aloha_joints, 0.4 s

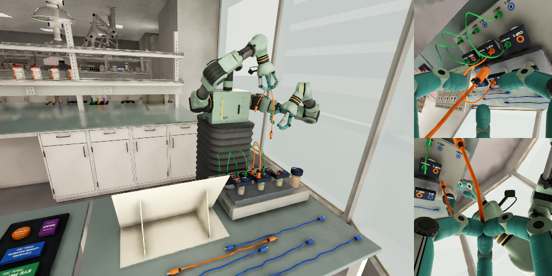R joints 120 8 -61 94 -99 113 158, 337 100 558, 3 42 -91, 7 90 42, 0, tips 0 -8 133, 7 4 133, -5 5 132. L joints 76 45 -43 120 -108 117 124, 395 130 365, -4 -54 -84, 6 83 -55, 40, tips 0 28 133, 24 -14 133, -25 -14 133. Torso joints 416. Base. Camera 1248 -634 658, -87 36 -33, 37 93 4
[1.326, 0.783, -0.758, 2.089, -1.888, 2.038, 2.172, 0.28, 0.000, 0.028, 0.133, 0.024, -0.014, 0.133, -0.025, -0.014, 0.133, 2.088, 0.140, -1.063, 1.638, -1.726, 1.978, 2.754, 0.00, 0.000, -0.008, 0.133, 0.007, 0.004, 0.133, -0.005, 0.005, 0.132, 0.416, 0.000, 0.000, 0.000]

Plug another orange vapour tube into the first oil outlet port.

[1.326, 0.780, -0.758, 2.092, -1.889, 2.037, 2.177, 0.28, 0.000, 0.028, 0.133, 0.024, -0.014, 0.133, -0.025, -0.014, 0.133, 2.087, 0.142, -1.062, 1.642, -1.726, 1.978, 2.756, 0.08, 0.000, 0.009, 0.118, -0.015, -0.009, 0.110, 0.014, -0.008, 0.110, 0.416, 0.000, 0.000, 0.000]
